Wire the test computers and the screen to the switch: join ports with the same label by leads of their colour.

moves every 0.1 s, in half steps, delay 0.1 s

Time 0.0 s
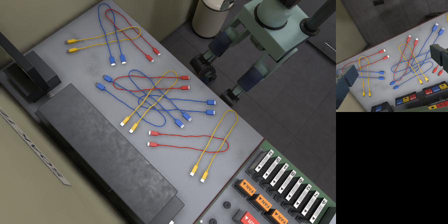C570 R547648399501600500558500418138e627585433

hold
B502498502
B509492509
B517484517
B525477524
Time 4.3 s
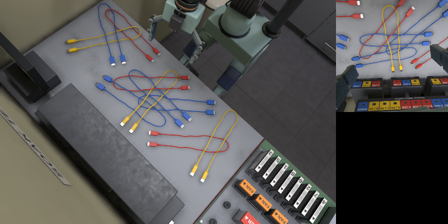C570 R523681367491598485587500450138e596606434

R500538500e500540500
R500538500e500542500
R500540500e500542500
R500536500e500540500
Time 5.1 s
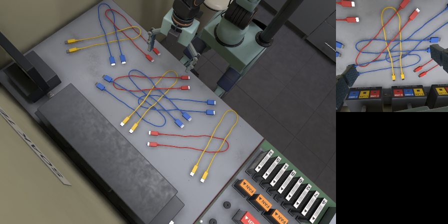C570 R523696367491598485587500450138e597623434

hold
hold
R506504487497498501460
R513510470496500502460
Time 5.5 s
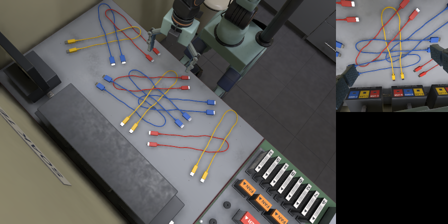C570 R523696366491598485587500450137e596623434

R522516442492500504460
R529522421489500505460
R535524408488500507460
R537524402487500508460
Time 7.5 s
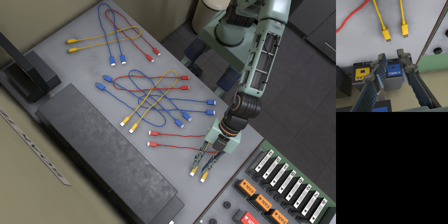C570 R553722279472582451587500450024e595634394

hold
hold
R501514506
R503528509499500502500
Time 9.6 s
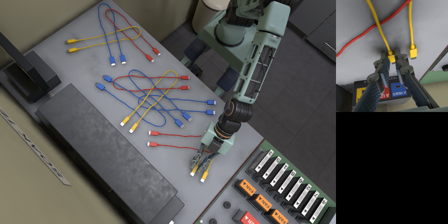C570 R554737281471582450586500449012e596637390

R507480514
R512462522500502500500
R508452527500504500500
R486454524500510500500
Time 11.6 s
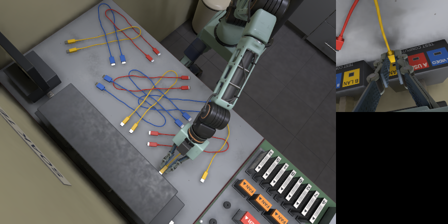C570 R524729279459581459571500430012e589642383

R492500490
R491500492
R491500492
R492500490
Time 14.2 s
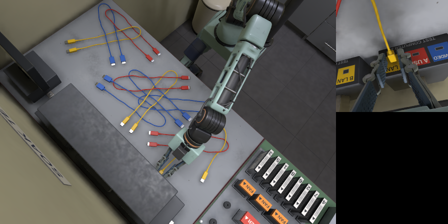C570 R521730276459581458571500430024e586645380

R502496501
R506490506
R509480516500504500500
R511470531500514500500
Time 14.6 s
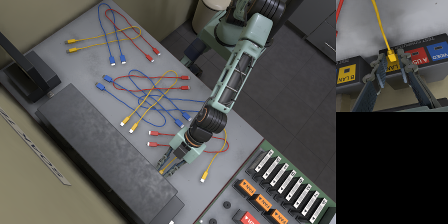C570 R522728277459581458571500430024e587644381

R509470547501528498503
R502474562501542498500
R494482570501550498500
R491486575501554498500
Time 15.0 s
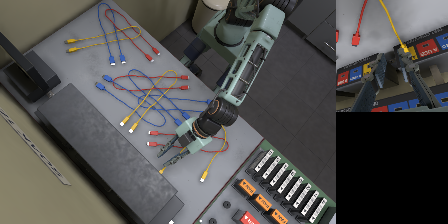C570 R523722288451581469553500415027e594640385

R489486577501558498500
R489486577501558498500
R488492569503552499500
R484502557503544499500
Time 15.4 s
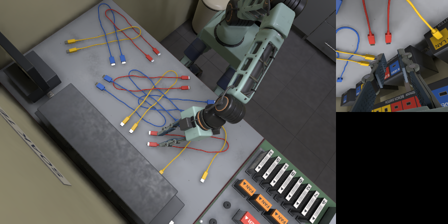C570 R521719304443582491514499401027e600639386

R483512539501530498500
R486516522500514500500
R489514509502506501500
hold
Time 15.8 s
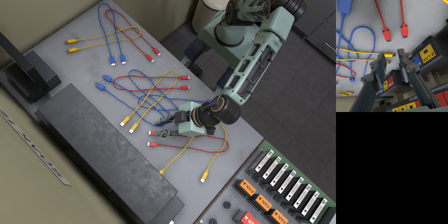C570 R517721312443582502495499400027e601641384

hold
hold
hold
R500514500500502500496
R497530501500504500500
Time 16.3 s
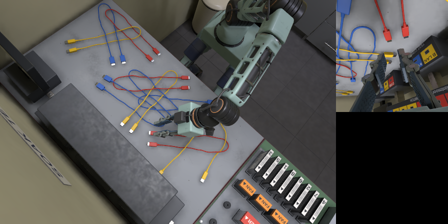C570 R517722312443582503495500400027e601641383

R497548501
R499554502500502500500
R500550500
R501540498
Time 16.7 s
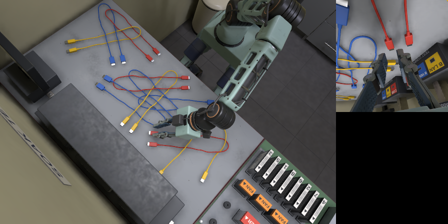C570 R517730312443582505492500400023e601644379

R500528500
R500516500498500499500
R500506500
hold
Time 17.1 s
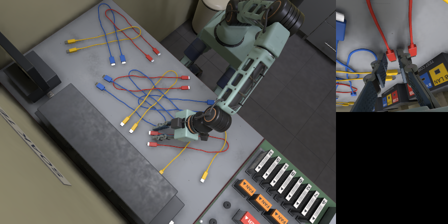C570 R517737312443582504492500400023e601646377

hold
R500504500500500500477
hold
hold
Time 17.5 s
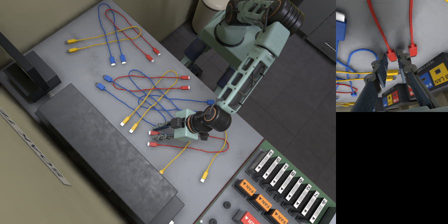C570 R517737312443582504492500400017e601646377

hold
hold
hold
hold
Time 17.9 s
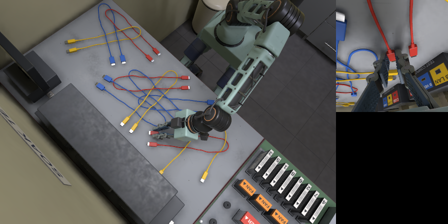C570 R517737312443582504492500400014e601646377

R501502498
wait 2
R507494497
R514484497500498500500
R523466498500494500500
R532454495500490500500
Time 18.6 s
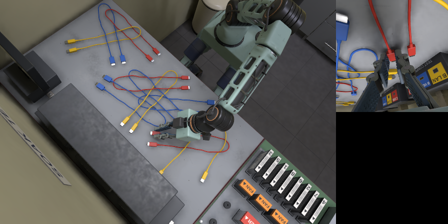C570 R520734312443582503494500400014e603644380

R537454481500482500500
R537460462500472500500
R533474443500462500500
R533484428500452500500
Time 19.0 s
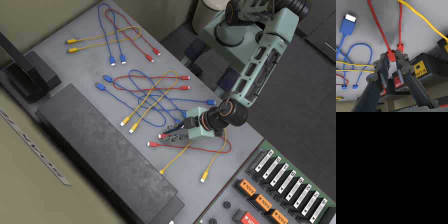C570 R527725304443582491514500401014e604640385

R532490420500448500500
R530490419500448500500
R530492419500448500500
R528496422498448499500
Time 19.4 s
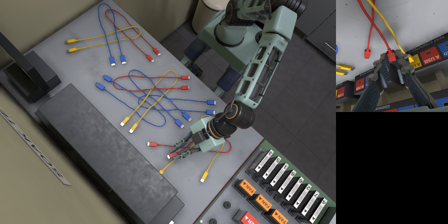C570 R534723289449582474547501412014e601640385

R518506430498458499500
R504518440497468501500
R492530454499482502500
R482528469498492499500
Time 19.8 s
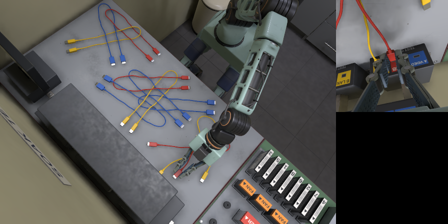C570 R536726274459582460570500429014e595642382

R483518482
R488510489
hold
hold
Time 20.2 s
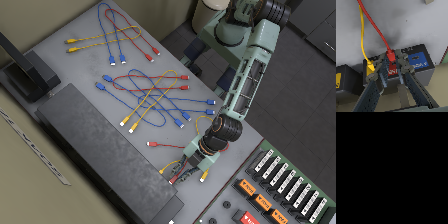C570 R533729270460582459571499430014e591646378

hold
hold
hold
R496500495502500501500
R491498492
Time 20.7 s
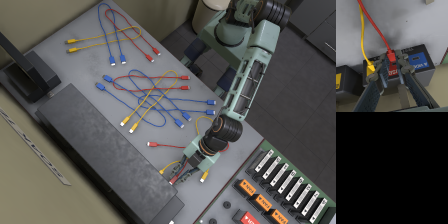C570 R533729270460582459571499430014e591646378

R488500489
R489500491499498502500
R491500489
R491500489
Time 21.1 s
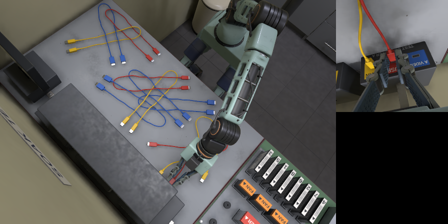C570 R531729268460582459572501430014e590649376

R487500487
R482500481496500502500
R481500478494500506500
R478500476491500506500
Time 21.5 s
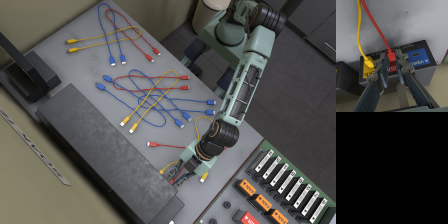C570 R530729267460582460571501430014e589650375

R478500476
hold
R487498487495498504500
R493498493496498502500
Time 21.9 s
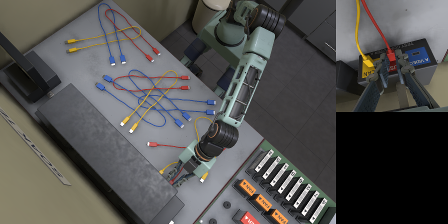C570 R529729266459582459571501430014e589651374

R498498496497500501500
R500498500500500500500
hold
hold
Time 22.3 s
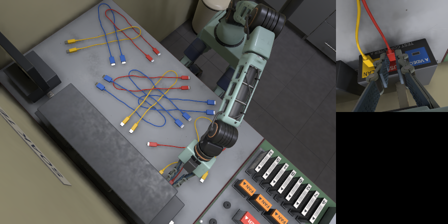C570 R529729266460582459572500430014e589650375

R500498500500500500511
hold
hold
hold
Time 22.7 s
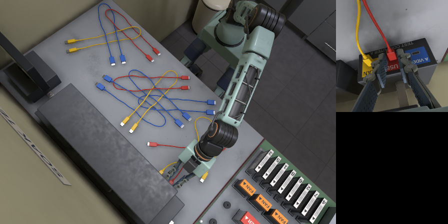C570 R529729266460582459572500430026e589650375

hold
R505494503
R506486509
R504476522500498500500
R496472538500496500497
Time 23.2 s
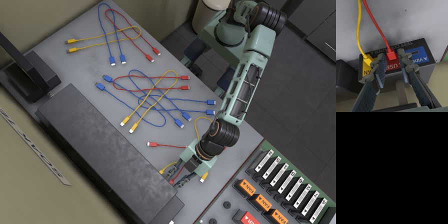C570 R530728267460582459572500430026e589649376

R479474556500494500500
R461480570500492500500
R447486580500490500500
R445488583501490498500
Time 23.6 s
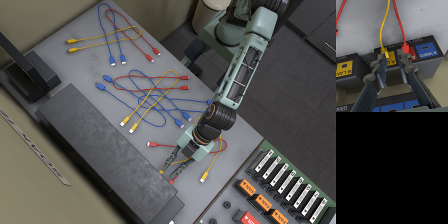C570 R524722281462582457575500434023e586638390

R445490583501490498500
R442492584500490500500
R441492585500490500500
R443492582503490499500
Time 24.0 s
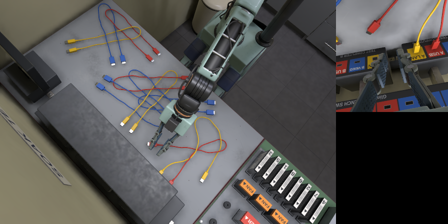C570 R514720297465581454580500440023e581633400

R443492582503490499500
R444494580500490500500
R451500563500492500500
R458510542500494500500
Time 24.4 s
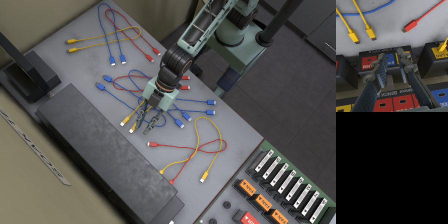C570 R501718315469582451584500446023e576630412

R473516516
R483516503
R495510497
hold
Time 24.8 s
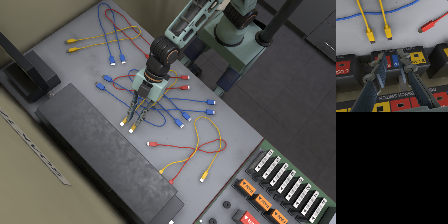C570 R495721320470582450586500448023e572631414

hold
hold
R502514501501504498500
R504530501501506498500
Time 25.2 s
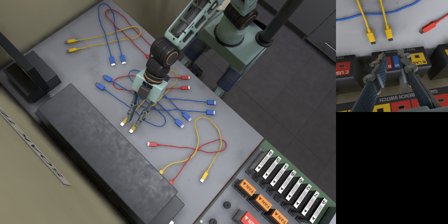C570 R495721320470582450585500448023e572631414

R507548497500508500500
R505556496
R503552499502504501500
R499540502
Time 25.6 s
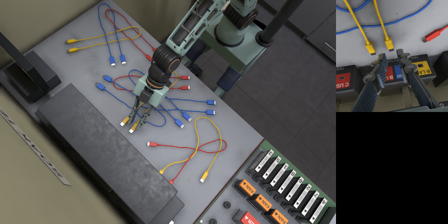C570 R496731320468582452583500444023e571633411

R500526500
R500516500
hold
R500502500
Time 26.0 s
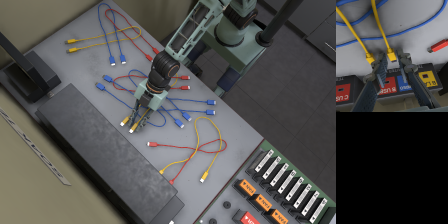C570 R496737320467582453582500443023e569634409

R500502500500500500477
hold
hold
hold
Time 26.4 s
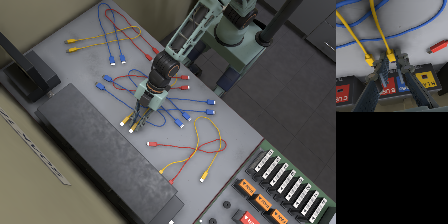C570 R496737320467582453582500443013e569634409

hold
hold
hold
hold
R502492504
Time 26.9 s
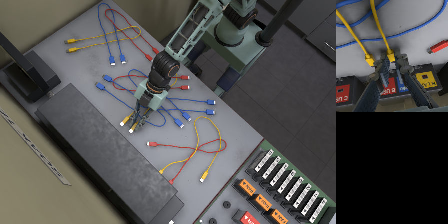C570 R496737320467582453582500443012e569634409

R509482504
R519472489500504500500
R527468467499510502500
R533474440499516502500
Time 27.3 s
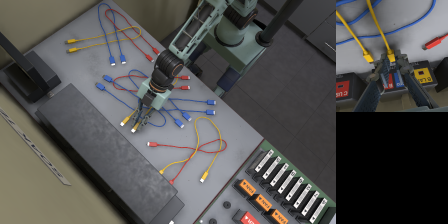C570 R499733318466582453581500441012e572633409

R533480421496520502500
R523490422496518502500
R511496440498512503500
R501502462499508502500
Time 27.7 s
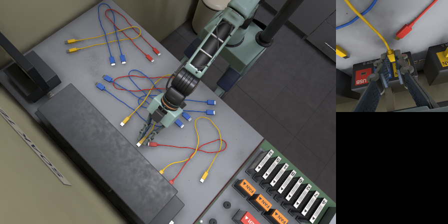C570 R504729303459581457573500432012e581635398

R495504482
R494502494498500499500
hold
hold
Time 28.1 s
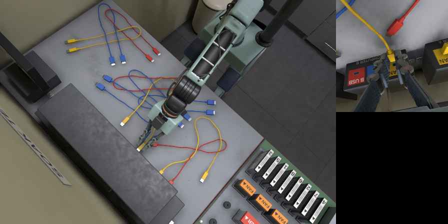C570 R504730299458580458571500430012e582637393

R496500495
R491500489499500502500
R489502488
R489500491
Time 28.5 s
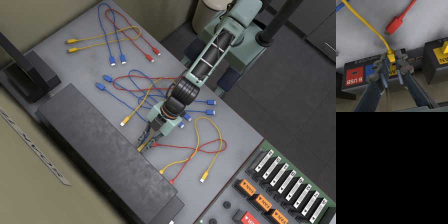C570 R503730298458580457571500430012e581638392

R491498492
R491500489
R485500483499500502500
R478502478496500502500
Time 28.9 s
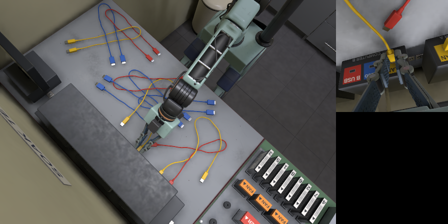C570 R501730296458580457571500430012e579639391

R477502477495500504500
R475502476494500506500
R478502478
R480502479
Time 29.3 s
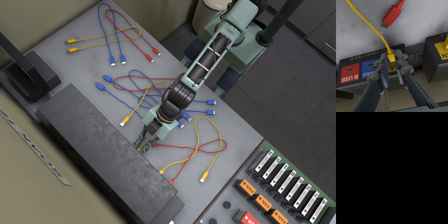C570 R500730295458580457571500430012e578641389

R484502484495500504500
R489500491496500502500
R494500494497500501500
R497500498
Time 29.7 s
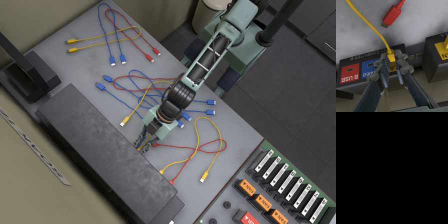C570 R500730295458580457571500430012e578641389

R497500498500500500500
hold
hold
R500500500500500500500
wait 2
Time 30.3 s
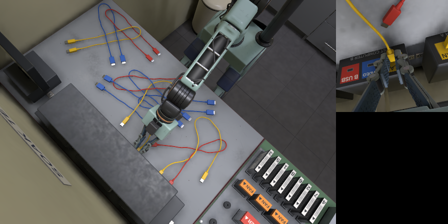C570 R500730295458580457571500430012e578640390

hold
R500500500500500500511
hold
hold
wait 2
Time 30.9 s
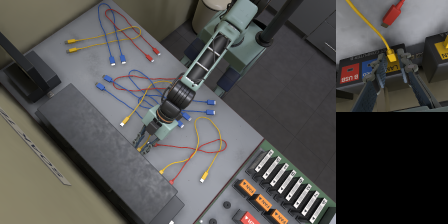C570 R500730295458580457571500430024e578640390

R503496502
R507488507
R504476522500508500500
R498468539500516500506
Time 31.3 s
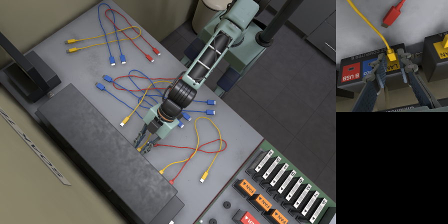C570 R501728296458580458571500430024e579640390

R482470560500532500500
R459480576501546498500
R446488584501554498500
R438490589501558498500
